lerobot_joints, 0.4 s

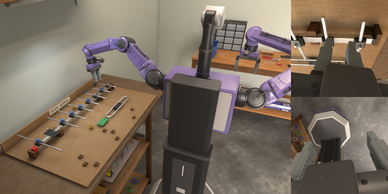R joints 151 51 60 117 -12 -115 95, 381 -189 300, 0 0 -100, 0 -100 0, 94. L joints 141 48 -69 57 53 -101 27, 224 748 131, -5 -25 -97, 98 -19 0, 27. Torso joints 644. Base. Camera -956 -151 859, 78 35 -52, 40 -91 -1
{"right_j1.pos": 150.8, "right_j2.pos": 51.3, "right_j3.pos": 60.3, "right_j4.pos": 117.0, "right_j5.pos": -11.8, "right_j6.pos": -114.6, "right_j7.pos": 95.0, "right_grip.pos": 100, "left_j1.pos": 141.2, "left_j2.pos": 48.3, "left_j3.pos": -68.5, "left_j4.pos": 56.6, "left_j5.pos": 53.3, "left_j6.pos": -100.7, "left_j7.pos": 26.8, "left_grip.pos": 28, "t1.pos": 644.4, "forward.pos": 0.0, "left.pos": 0.0, "turn_left.pos": 0.0}

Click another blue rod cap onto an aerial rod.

{"right_j1.pos": 150.8, "right_j2.pos": 51.3, "right_j3.pos": 60.3, "right_j4.pos": 117.0, "right_j5.pos": -11.8, "right_j6.pos": -114.6, "right_j7.pos": 95.0, "right_grip.pos": 100, "left_j1.pos": 138.8, "left_j2.pos": 58.0, "left_j3.pos": -71.5, "left_j4.pos": 42.5, "left_j5.pos": 53.2, "left_j6.pos": -91.9, "left_j7.pos": 29.9, "left_grip.pos": 33, "t1.pos": 644.4, "forward.pos": 0.0, "left.pos": 0.0, "turn_left.pos": 0.0}
